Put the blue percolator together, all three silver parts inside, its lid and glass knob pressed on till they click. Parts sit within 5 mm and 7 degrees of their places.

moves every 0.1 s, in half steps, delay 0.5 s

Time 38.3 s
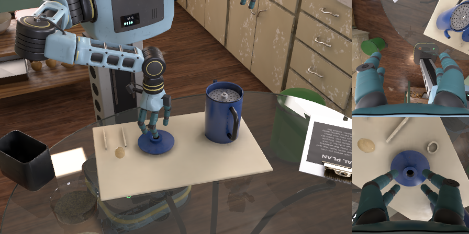C537 R485691496500600500545500589046t519469631i519531632m481531631r481469631e412612487 L569617564500600500418500443112t519566631i519434631m481434631r481566631e570587636

hold
hold
R499500502
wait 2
R499516502t500505500i500494500m500495500r500505500
R500530500e515510499
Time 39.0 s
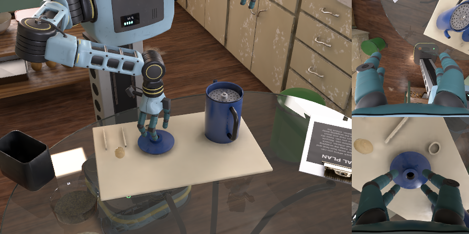C537 R485692496500600500545500589046t519469631i519531632m481531631r481469631e412613487 L569617564500600500418500443112t519566631i519434631m481434631r481566631e570587636

R500540500t500505500m500495500r500506500e513512498
R500536500t500505500i500494500m500494500r500506500
R498524499t500505500i500494500m500494500r500506500
R497512501t500506500i500494500m500494500r500506500
Rt500506500i500494500m500494500r500506500
Rt500506500i500494500m500494500r500506500
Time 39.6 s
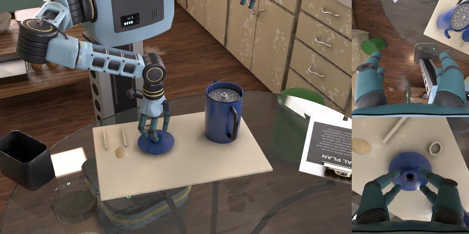C537 R485696496500600500545500589037t519473631i519527632m481527631r481473631e414614487 L569616564500600500418500443112t519566631i519434631m481434631r481566631e570587636

Rt500506500i500494500m500494500r500501500
Rt500501499i500494499m500499499r500501499
Rt500504499i500494498m500494498r500507498
Rt500508496i500489495m500488495r500514495
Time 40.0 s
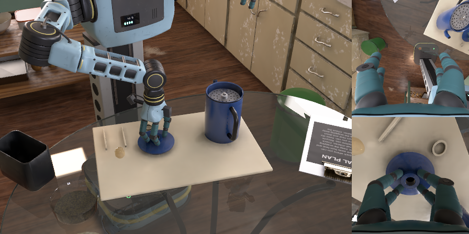C537 R485699496500600500545500589026t519479631i519521632m481521631r481479631e414616487 L569617564500600500418500443112t519566631i519434631m481434631r481566631e570587636

Rt500512496i500483493m500482494r500520493
Rm500483494
R499488502m500482493
R499468502m500483493
R502436501
R508404503
R518380504
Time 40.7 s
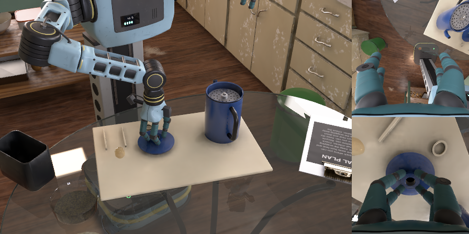C537 R485699496500600500545500589013t519485630i519515631m481518631r481481631e414616487 L569617564500600500418500443112t519566631i519434631m481434631r481566631e570587636

R529368508
R545368509e536442512
R561374513e556444515
R581386516
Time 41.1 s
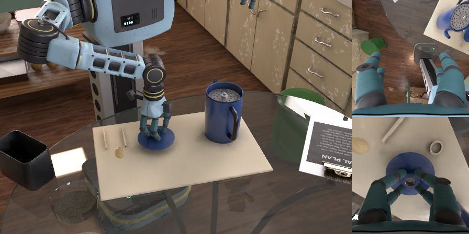C537 R485694496500600500545500589013t519485630i519515631m481518631r481481631e413614487 L569617564500600500418500443112t519566631i519434631m481434631r481566631e570587636

R596400521
R612420524500500500500
R622442526
R631464526
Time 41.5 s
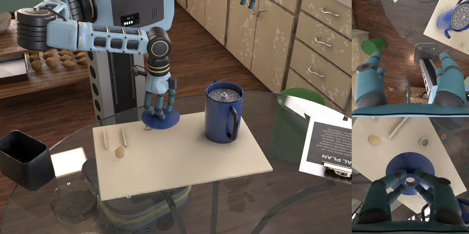C537 R492670497500600500545500589013t519485630i519515631m481518631r481481631e416604489 L569616564500600500418500443112t519566631i519434631m481434631r481566631e570587636

R634484528
R626498527
R612508524
R583510518
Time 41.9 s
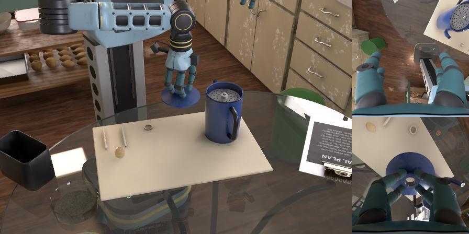C537 R506657500499600500545500589013t519485630i519515631m481518631r481481631e428599492 L569617564500600500418500443112t519566631i519434631m481434631r481566631e570587636

hold
R518504504
hold
hold
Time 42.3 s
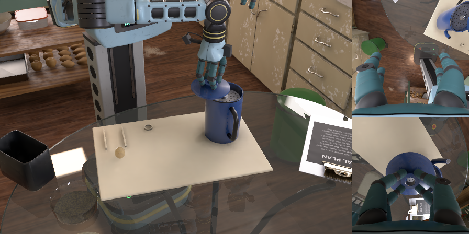C537 R528654504498600501545500589013t519485630i519515631m481518631r481481631e449599501 L569617564500600500418500443112t519566631i519434631m481434631r481566631e570587636

hold
hold
hold
R496498499
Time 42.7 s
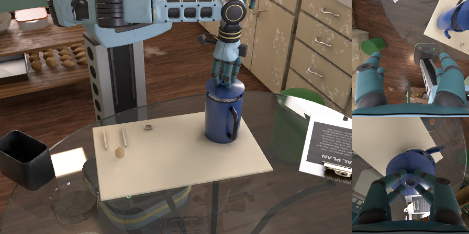C537 R537655506499600500545500589013t519485630i519515631m481518631r481481631e460602507 L569617564500600500418500443112t519566631i519434631m481434631r481566631e570587636

R494498498
hold
hold
hold
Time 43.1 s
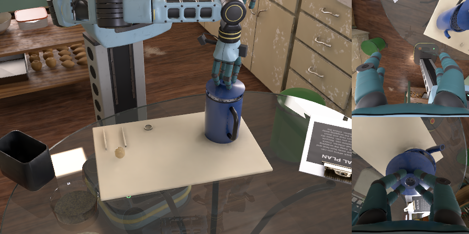C537 R537656506500600500545500589013t519485630i519515631m481518631r481481631e460602507 L569617564500600500418500443112t519566631i519434631m481434631r481566631e570587636

R499504515
R501510528
R500518530
R500520519
R497522508
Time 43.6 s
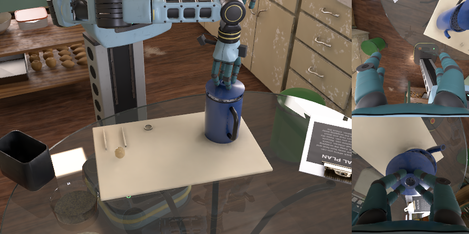C537 R536656505500600500545500589013t519485630i519515631m481518631r481481631e460602507 L569617564500600500418500443112t519566631i519434631m481434631r481566631e570587636

R497520503
R496516501
hold
hold
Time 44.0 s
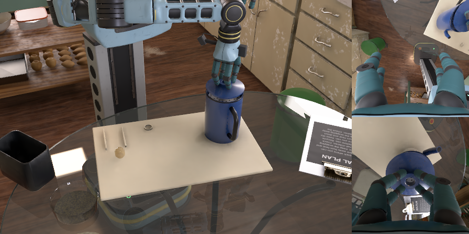C537 R537658509500600500545500589013t519485630i519515631m481518631r481481631e460602508 L569617564500600500418500443112t519566631i519434631m481434631r481566631e570587636

R497498501
hold
hold
R497504501
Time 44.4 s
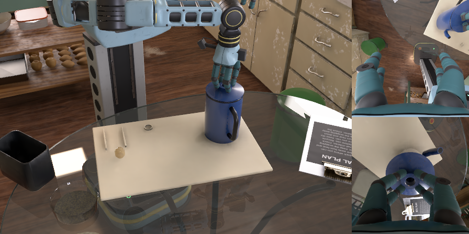C537 R537661509500600500545500589013t519485630i519515631m481518631r481481631e460604507 L569617564500600500418500443112t519566631i519434631m481434631r481566631e570587636

R497510501
R497516501
R496520501
R496522501
R498518499
R498512499
R498506499
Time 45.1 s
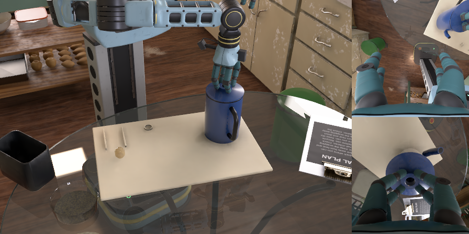C537 R537661509500600500545500589013t519485630i519514631m481518631r481481631e460604507 L569616564500600500418500443112t519566631i519434631m481434631r481566631e570587636

R498500499
R497496501
hold
hold
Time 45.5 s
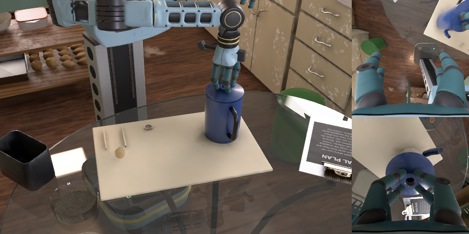C537 R537662510500600500545500589013t519485630i519514630m481517631r481481631e460604507 L569616564500600500418500443112t519566631i519434631m481434631r481566631e570587636

hold
R496494501
hold
R497492501
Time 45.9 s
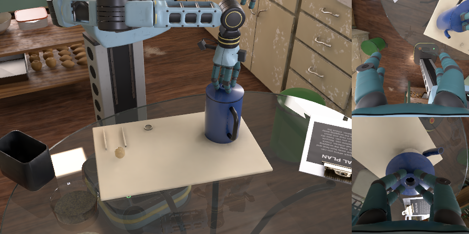C537 R537661510500600500545500589013t519485630i519514630m481517631r481481631e460604507 L569617564500600500418500443112t519566631i519434631m481434631r481566631e570587636

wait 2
R496494501
hold
R496494501
R497496501
R497498501
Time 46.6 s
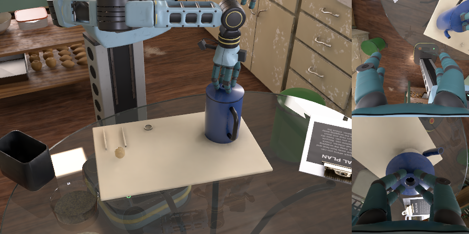C537 R537661509500600500545500589013t519485630i519514631m481517631r481481631e460604507 L569617564500600500418500443112t519566631i519434631m481434631r481566631e570587636

R497500501
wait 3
R498500499m500484494
Rt499504498i500491496m500489496r500512495
Rt499497500i500501499m500498499r500503498
